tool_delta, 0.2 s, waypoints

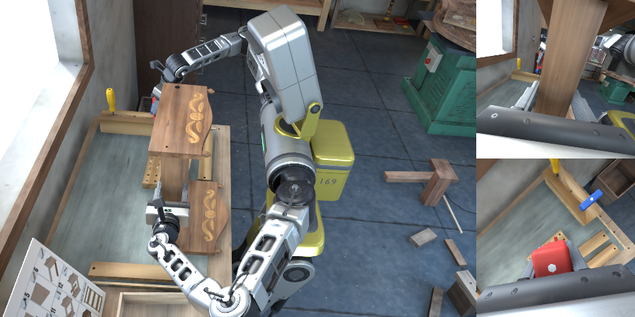R -186 908 1253, -32 93 16, 46 0 89, 42. L -90 869 824, -1 1 100, 100 0 1, 60. Base. Camera 1166, 7 67 74, 99 -11 0

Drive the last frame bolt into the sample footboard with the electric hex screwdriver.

R494501526498500505490 L500500500499500500490 B500500500
